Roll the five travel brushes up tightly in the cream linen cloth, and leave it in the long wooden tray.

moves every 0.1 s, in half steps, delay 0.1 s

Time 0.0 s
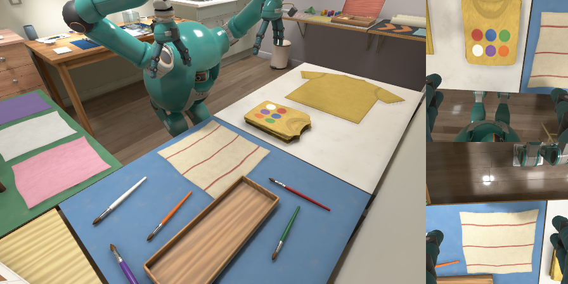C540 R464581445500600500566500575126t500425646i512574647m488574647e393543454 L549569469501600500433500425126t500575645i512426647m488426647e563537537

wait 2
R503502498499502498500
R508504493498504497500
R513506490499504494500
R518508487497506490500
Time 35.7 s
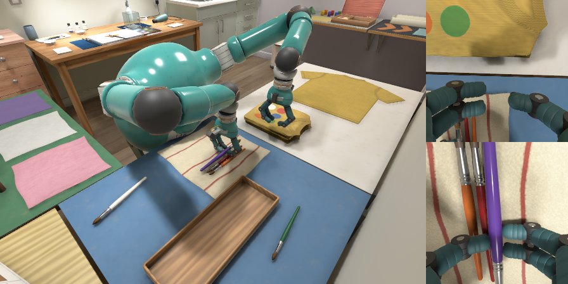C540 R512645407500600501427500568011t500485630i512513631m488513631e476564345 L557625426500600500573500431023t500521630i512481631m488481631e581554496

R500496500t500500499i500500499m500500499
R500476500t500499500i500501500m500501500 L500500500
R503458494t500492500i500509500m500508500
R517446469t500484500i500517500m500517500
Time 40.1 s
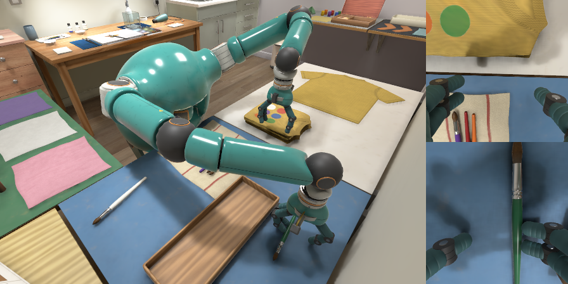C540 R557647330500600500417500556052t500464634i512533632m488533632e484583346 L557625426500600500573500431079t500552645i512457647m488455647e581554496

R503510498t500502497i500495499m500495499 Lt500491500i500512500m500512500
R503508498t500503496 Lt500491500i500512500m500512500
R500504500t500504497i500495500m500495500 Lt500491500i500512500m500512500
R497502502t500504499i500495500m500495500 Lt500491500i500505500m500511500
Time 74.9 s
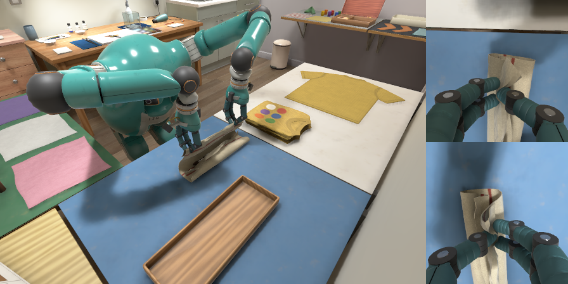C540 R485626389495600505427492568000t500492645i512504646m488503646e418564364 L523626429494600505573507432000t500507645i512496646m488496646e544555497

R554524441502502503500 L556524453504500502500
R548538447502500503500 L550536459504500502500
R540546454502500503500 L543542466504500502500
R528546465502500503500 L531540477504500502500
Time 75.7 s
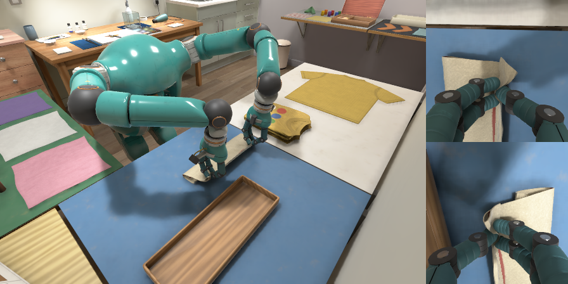C540 R500640375490599510427486567000t500492645i512504646m488503646e431575366 L537639416490599509572513432000t500507645i512496646m488496646e543567484

R506508487t500489500i500515501m500515501 L513508495t500510499i500486500m500486500
R505502488t500477501i500526501m500526501 L511502496t500525501i500478501m500474501
R505498488t500490502i500511502m500511501 L511496496t500526501i500477501m500475501
R508484493t500493501i500508501m500508500 L509478492499500498500t500521501i500479501m500479501e493484500
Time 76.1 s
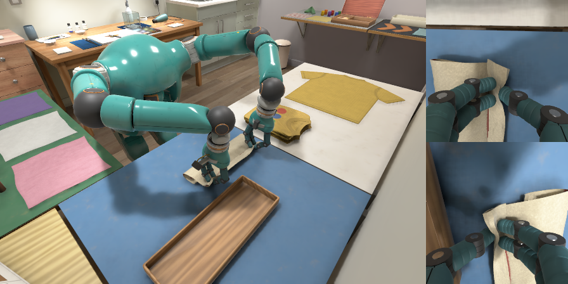C540 R501642372490599509427486567022t500480645i512518646m488518647e433576367 L539641414490599510572514432021t500520645i512483646m488482647e543569482

R510470497497500499500t500492500i500508500m500509500 L510458497498500497500t500509500i500488500m500489500
R510454510495500496500t500483500i500518500m500518500 L512438516495500496500m500495500
R512450528495500496500t500477500i500524500m500524500 L511430542495500496500
R511458551494500494500 L507434568494500494500
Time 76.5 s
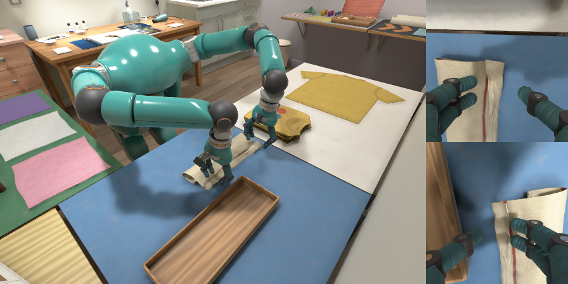C540 R503635373492599507427489568045t500468646i512530647m488530647e434571368 L541631416492599508572511432050t500534646i512468647m488467647e543561488

R508474569494500494500 L502446582494500494500
R502486580494500494500 L499454591495500496500
R502492582496500493500e506478510 L496456593495500496500
R500496576497500495500e507478512 L497460590497500495500
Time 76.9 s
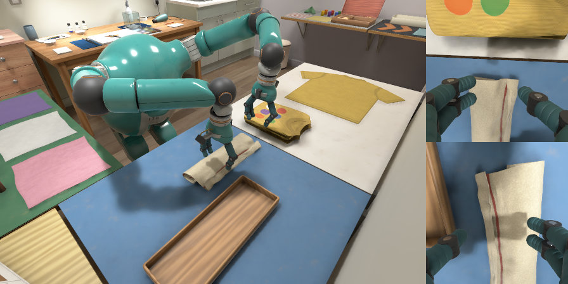C540 R505630388496600503427495568073t500455646i512545647m488544647e434566370 L542620434496600503573505432050t500534646i512467646m488467647e547554510

R501496566495500496500 L497462583497500495500
R501498550 L499470566498500497500
R499498535499500498500 L499480547499500498500
R499498519 L500490523
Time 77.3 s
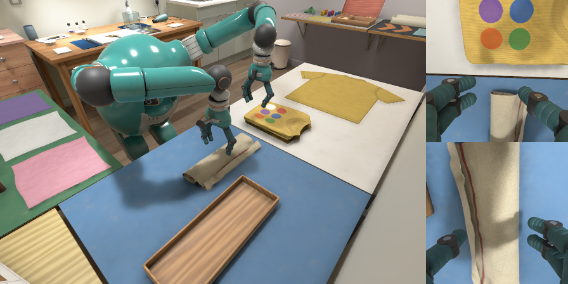C540 R505629400499600500427499568073t500454646i512545647m488545647e436563372 L541612450500600500573500432050t500534646i512467646m488467647e547553526

L500496507
L500500500500500500500
hold
hold
hold
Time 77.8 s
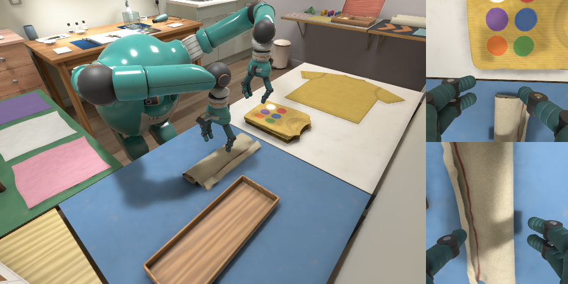C540 R505629402500600500427500568073t500454646i512545647m488545647e436563373 L541612452500600500573500432050t500534646i512467646m488467647e547553527

R501502497
hold
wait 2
R506514506499500498500
R510530513
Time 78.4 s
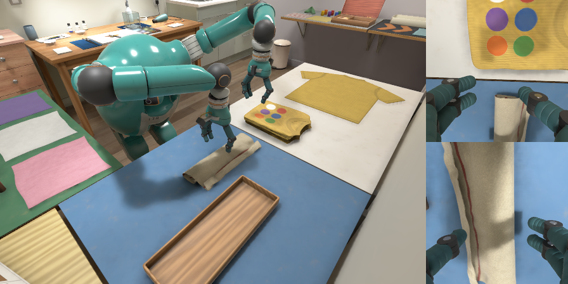C540 R505629402500600500427500568073t500454646i512545647m488545647e437564373 L541612452500600500573500432050t500534646i512467646m488467647e547553527

R511548515498498497500
R510556513
R505550509497498499500
R502536503497498499500
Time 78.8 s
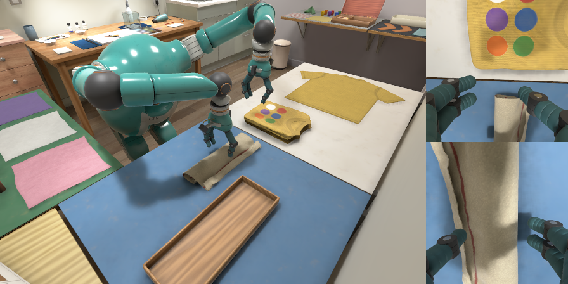C540 R507640405501600499426502568073t500454646i512545647m488545647e440569373 L541612452500600500573500432050t500534646i512467646m488467647e547553527

R501526502
R500522500499498498500
R500514500
hold
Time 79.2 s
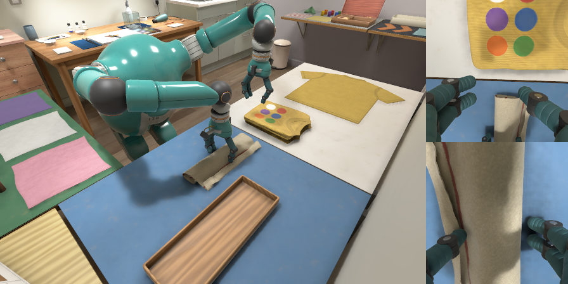C540 R507645405502600498425503566074t500454646i512545647m488545646e441571373 L541612452500600500573500432050t500534646i512467646m488467647e547553527

hold
Rt500504500i500496500m500496500
Rt500512500i500488500m500488500
Rm500488500
Rt500512500i500488500m500488500
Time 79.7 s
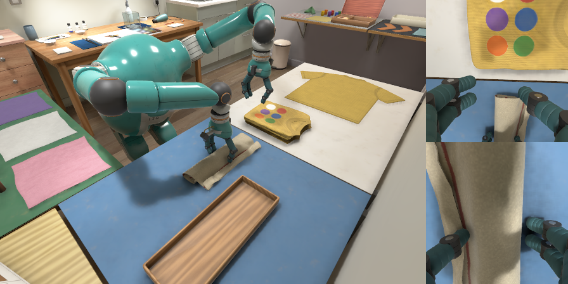C540 R507645405502600498425503566058t500463646i512538646m488537646e441571373 L541612452500600500573500432050t500534646i512467646m488467647e547553527

Rt500512500i500488500m500488500
Rt500512500i500488500m500488500
Rt500501499i500488500m500488500
Rt500503499i500499500m500498500
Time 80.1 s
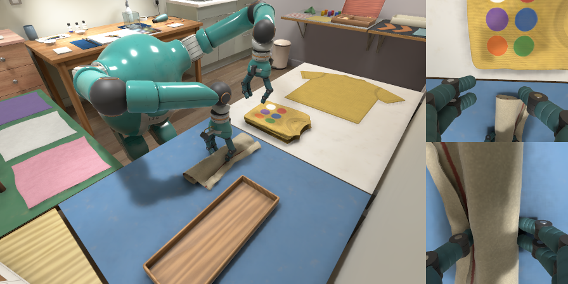C540 R507645405502600498425503566047t500468647i512533647m488531647e441571373 L541612452500600500573500432050t500534646i512467646m488467647e547553527

Rt500509498i500495499m500495499
Rt500516497i500493498m500493498
Rt500518496i500490498m500490498
hold
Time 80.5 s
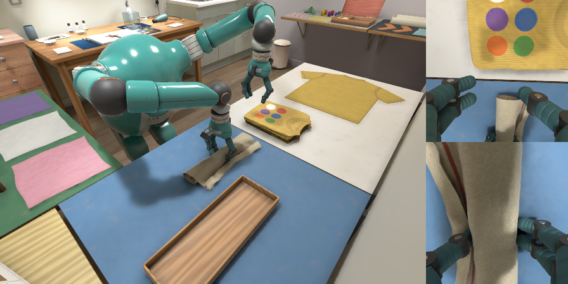C540 R507645405502600498425503566035t500476645i512528646m488527646e441571373 L541612452500600500573500432050t500534646i512467646m488467647e547553527

Rt500511497i500491498m500491498
Rt500510497i500491498m500491498
hold
hold
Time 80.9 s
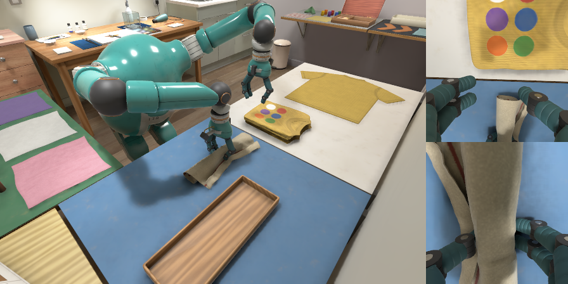C540 R507645405503600497425504566032t500477644i512527646m488525646e441571373 L541612452500600500573500432050t500534646i512467646m488467647e547553527

hold
hold
Rt500511497
hold
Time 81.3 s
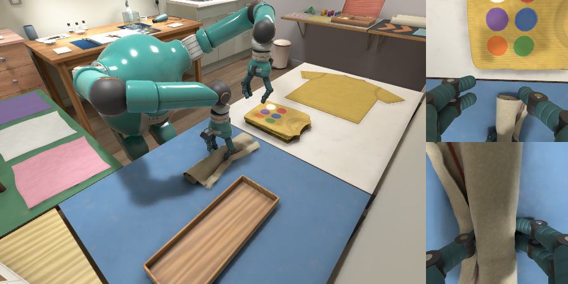C540 R507645405503600497425504566033t500476645i512528646m488526646e441571373 L541612452500600500573500432050t500534646i512467646m488467647e547553527

hold
hold
hold
hold
hold
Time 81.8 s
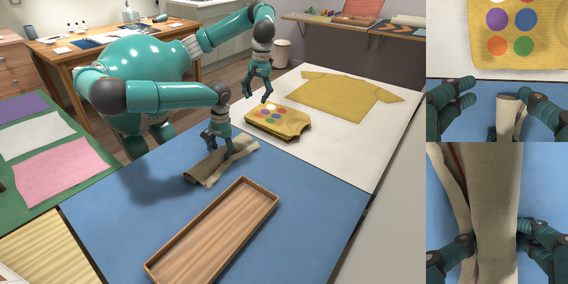C540 R507645405503600497425504566034t500476645i512528646m488526646e441571373 L541612452500600500573500432050t500534646i512467646m488467647e547553527

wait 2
R499500498
R499496498
R500490500
R500484500
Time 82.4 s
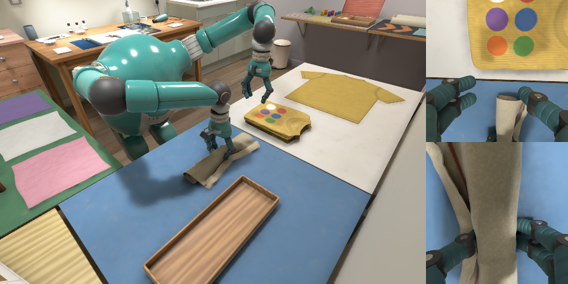C540 R507644405502600497425504566031t500477645i512527646m488525646e440570373 L541612452500600500573500432050t500534646i512467646m488467647e547553527

R500472500i500491499m500492498
R498456497t500507498i500493499m500493499
R487440485t500506499i500494499m500494499
R471434470i500495499
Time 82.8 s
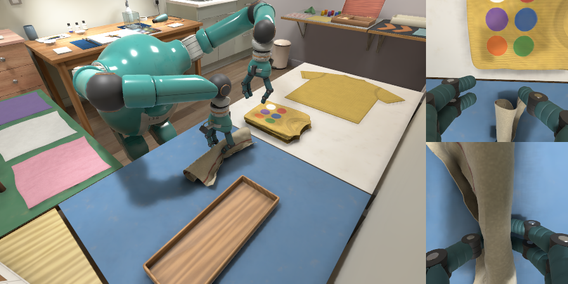C540 R506635403502600497425504566015t500487642i512519645m488518645e438566372 L541612452500600500573500432050t500534646i512467646m488467647e547553527

R455452454t500506499i500495499m500494499e446472478
R444472443501500502500i500494499
R438490437t500507498m500493498
R439496434
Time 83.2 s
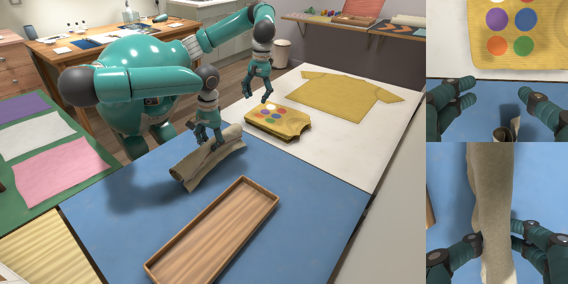C540 R495628392502600498425503567015t500487644i512518645m488518646e424563366 L541612452500600500573500432050t500534646i512467646m488467647e547553527

R439500434501498502500i500493498m500492498
R439502434t500508497
R437502435501500502500
R437500435501500502500e430504487
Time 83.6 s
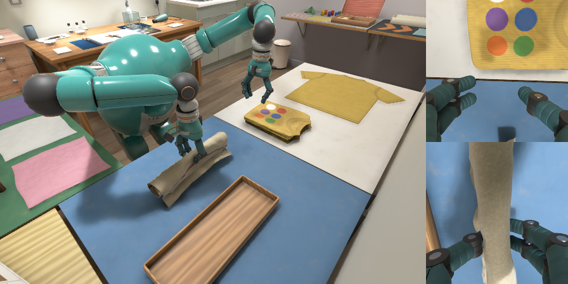C540 R482628378502600499425502566014t500487644i512518646m488517646e408565361 L541612452500600500573500432050t500534646i512467646m488467647e547553527

R438500437502500503500e433500492
R443500441e440502496 Le497492499
R453500451
R467500463
